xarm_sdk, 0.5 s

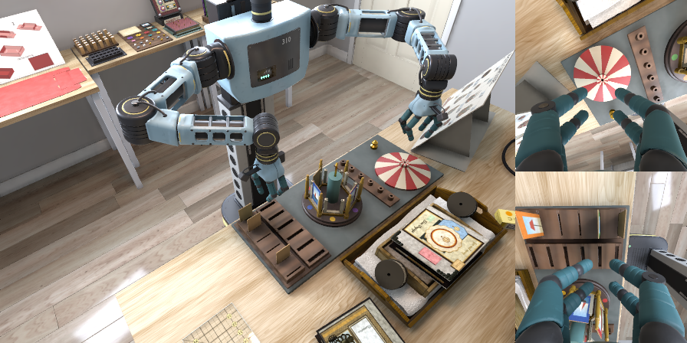R 396 -225 152, 1 0 -100, -100 -5 -1, 21, tips 19 -19 131, 19 19 131, -19 19 131, -19 -19 131. L 495 269 188, 0 0 -100, -40 -92 0, 36, tips 19 26 131, 19 -26 131, -19 -26 131, -19 26 131. Base. Camera 932 -556 870, -62 34 -71, 54 84 -7
right.set_servo_cartesian([396.0, -225.3, 152.4, -179.6, 0.2, -87.2])
right.set_gripper_position(163)
right.move_thumb(18.7, -18.8, 130.8)
right.move_index(18.6, 18.8, 130.8)
right.move_middle(-18.6, 18.9, 131.0)
right.move_ring(-18.6, -18.9, 130.5)
left.set_servo_cartesian([495.4, 269.3, 187.7, 180.0, -0.1, -23.3])
left.set_gripper_position(275)
left.move_thumb(18.6, 26.2, 131.0)
left.move_index(18.6, -26.2, 131.2)
left.move_middle(-18.6, -26.4, 130.8)
left.move_ring(-18.6, 25.8, 131.0)
base.move(0.0, 0.0, 0.0)

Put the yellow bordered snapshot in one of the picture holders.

right.set_servo_cartesian([357.2, -296.1, 115.3, -180.1, -0.1, -87.3])
right.set_gripper_position(165)
right.move_index(18.6, 19.6, 130.8)
right.move_middle(-18.6, 19.8, 130.7)
right.move_ring(-18.6, -19.3, 130.4)
left.set_servo_cartesian([495.2, 268.9, 187.9, 180.0, -0.1, -23.3])
left.set_gripper_position(272)
left.move_thumb(18.6, 26.3, 131.0)
left.move_index(18.6, -25.6, 131.1)
left.move_middle(-18.6, -26.5, 130.8)
left.move_ring(-18.6, 25.9, 130.9)
base.move(0.0, 0.1, 0.0)
